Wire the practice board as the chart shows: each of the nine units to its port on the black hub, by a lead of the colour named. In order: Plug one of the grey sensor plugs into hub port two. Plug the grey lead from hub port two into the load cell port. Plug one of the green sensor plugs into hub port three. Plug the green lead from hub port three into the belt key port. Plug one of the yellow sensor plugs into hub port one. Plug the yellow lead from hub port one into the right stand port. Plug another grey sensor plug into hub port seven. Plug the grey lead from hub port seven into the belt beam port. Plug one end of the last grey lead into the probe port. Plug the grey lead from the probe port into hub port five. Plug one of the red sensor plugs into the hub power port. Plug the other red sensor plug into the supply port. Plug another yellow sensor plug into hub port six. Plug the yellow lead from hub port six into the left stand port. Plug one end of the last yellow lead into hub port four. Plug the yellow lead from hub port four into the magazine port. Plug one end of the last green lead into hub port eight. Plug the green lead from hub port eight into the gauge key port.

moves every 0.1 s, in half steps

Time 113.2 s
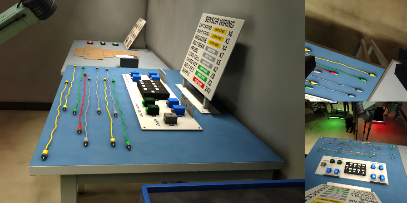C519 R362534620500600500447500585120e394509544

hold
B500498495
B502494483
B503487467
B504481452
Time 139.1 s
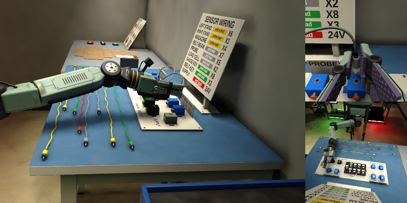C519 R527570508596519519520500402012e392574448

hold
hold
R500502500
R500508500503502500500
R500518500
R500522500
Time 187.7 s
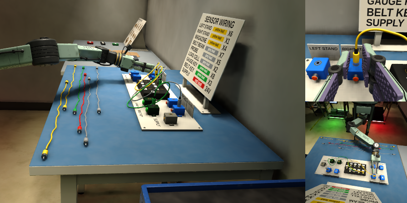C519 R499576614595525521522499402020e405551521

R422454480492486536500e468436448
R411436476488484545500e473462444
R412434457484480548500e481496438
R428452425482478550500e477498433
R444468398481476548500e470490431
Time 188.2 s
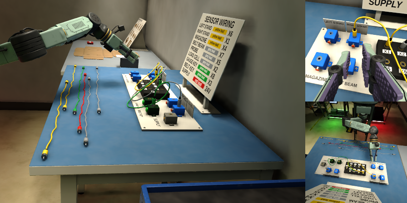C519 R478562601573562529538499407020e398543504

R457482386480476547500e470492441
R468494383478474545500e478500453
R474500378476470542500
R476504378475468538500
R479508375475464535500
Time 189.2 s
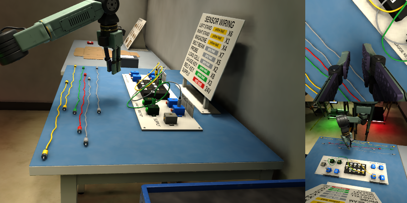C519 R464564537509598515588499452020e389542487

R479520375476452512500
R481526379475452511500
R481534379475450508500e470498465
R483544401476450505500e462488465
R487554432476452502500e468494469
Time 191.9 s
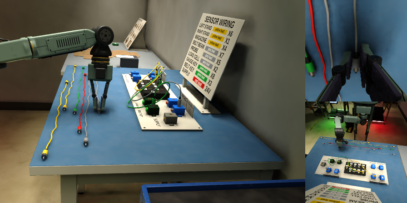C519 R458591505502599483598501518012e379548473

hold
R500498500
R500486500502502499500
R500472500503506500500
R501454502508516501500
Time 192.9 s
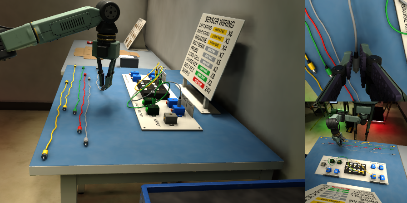C519 R463569514501600505597500477011e383541480

R531452566525546492500
R532456568525546489500
R532458570525546486500
R532462570527542485500
R531464573526542481500
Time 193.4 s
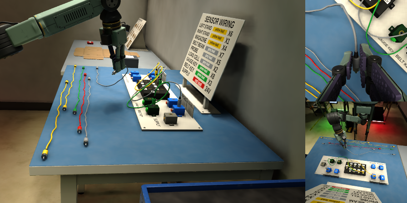C519 R471559530516596523582500443011e385539486

R531464573526542478500
R531468573526540472500
R534472573526536469500
R536480575527532467500e493512482
R541488575525532462500e505530485
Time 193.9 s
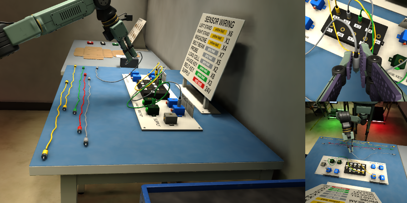C519 R481550552552579533554500416011e383538483

R544504570524530461500e510538487
R549522563522526458500
R549548548519524455500
R546568532519524455500
R537574518518522453500e513576481
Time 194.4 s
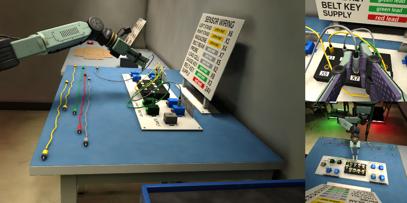C519 R494561565584546528532500405011e385548480

R526564512515520453500e516582488
R518548508512518458500e519584497
R512532508508514467500e521574509
R507518505504510480500
hold
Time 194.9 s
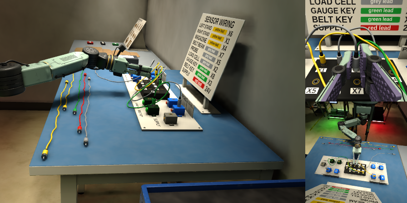C519 R498570567596519519519500402011e390566480

hold
hold
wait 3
R500502500
hold
hold
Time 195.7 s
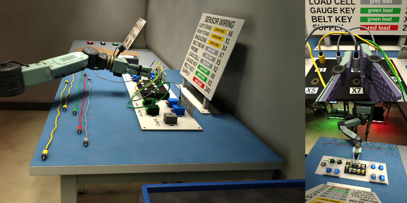C519 R498570567596519519519500402011e390567480

hold
R499510498
R499520498499498498500
R500524497
R500524500
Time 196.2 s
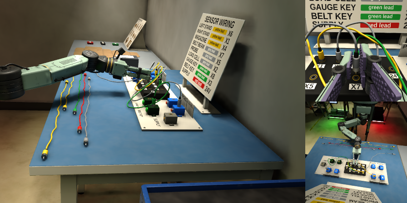C519 R498574567596518519520499402011e390570479

R500520500
R500518500
R500518500
R500518500
R500522500e500504500
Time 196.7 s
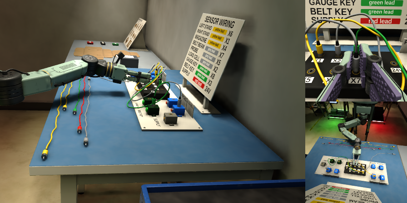C519 R497577567597517519520499402011e390574479

R500526500
R503524500
hold
R503516500
hold
R501514502
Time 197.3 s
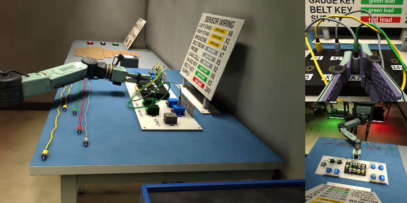C519 R497579566597516519520499402011e390574479

R501506502
R501498502
R501496502
hold
hold
hold
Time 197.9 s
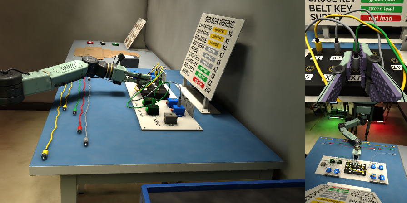C519 R497579567596519519520499402011e390573479

R500496500500500500510
R500496500500500500508
hold
hold
R496502498
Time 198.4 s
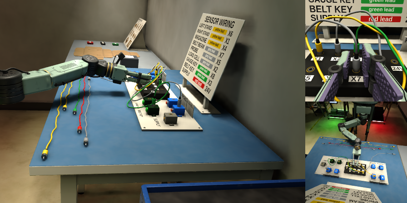C519 R497578567596519519520499402020e390572479

R479496494500504503500
R459488493500508506500
R440474491499516514500e493454495
R424462489497526524500e500422513
R411442489498534531500e506408529
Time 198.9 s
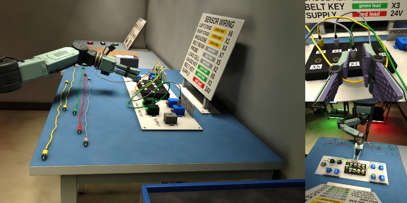C519 R483572564595531505505500400019e388563478

R406438504500540537500e519406555
R407446543501542538500
R413464580504542539500
R426482604507542536500
R433490613509542538500e543454669
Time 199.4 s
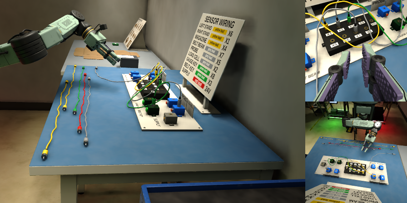C519 R461561581576561475469501405019e398544504

R440498618513542536500e522454666
R445500616516540534500e503458656
R447504619517540532500e486458649
R450506617520540530500e474462641
R453508614524540527500e468474631
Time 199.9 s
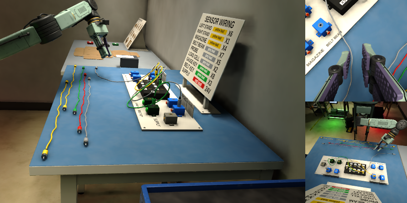C519 R447562612541584465435500424019e398533546

R452510610525538526500e464490618
R443512596528538523500e471498589
R433516587531538521500e480506559
R428518578533540519500e493512535
R428524578533540519500
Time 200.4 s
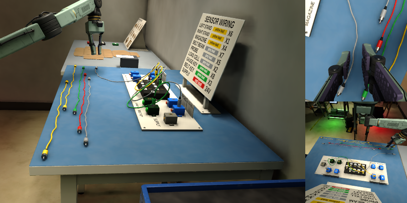C519 R430566637512597479412501453019e392533568

R437530583533538517500
R454540590536538514500
R486554588536540511500
R515560572533538508500
R527554553532532507500
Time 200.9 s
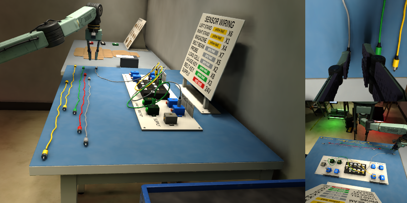C519 R424578659499600508401500486019e394541573

R527540532525524502500
R518520511516512500500
hold
hold
R503500500500500500500
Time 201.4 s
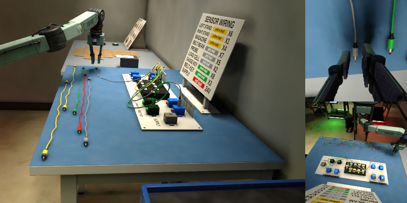C519 R426582661499599517400500494019e397545569

hold
R500500500
R500504500
R502518499
R503532500
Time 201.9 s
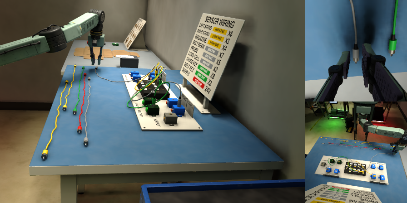C519 R427584661499599517400500494020e398546569

R503534500
R500532500
R497524500
R500514500
hold
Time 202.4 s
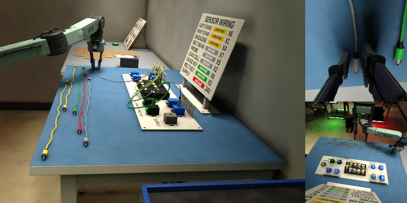C519 R427591661499599517400500494020e399549567

hold
R500502500500500500481
hold
hold
hold
R500500500
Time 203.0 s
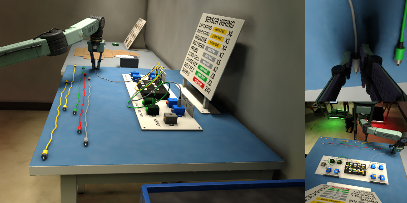C519 R427591661499599517400500494012e399549567

hold
hold
R500490500499498498500
R500476500497496500500
R492458491490490498500
